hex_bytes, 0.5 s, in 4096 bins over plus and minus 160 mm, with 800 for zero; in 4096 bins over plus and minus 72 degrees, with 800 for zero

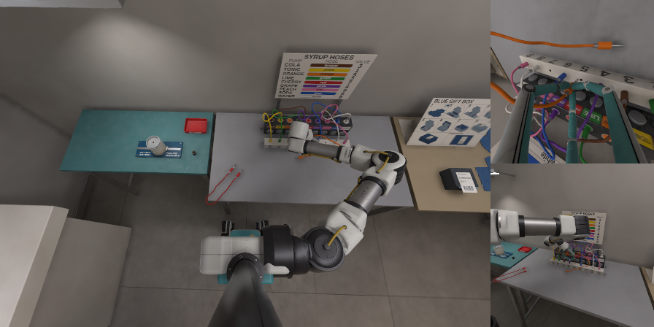R 365 1054 567, 44 85 28, -83 27 49, 8, tips 0 -11 198, 4 2 199, -12 8 200. Base. Head 0 68. Camera 1167, 0 93 37, 100 0 0

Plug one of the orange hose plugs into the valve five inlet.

7BD81C831800800800FFF8007E780182481580C7D0813813800800800800800
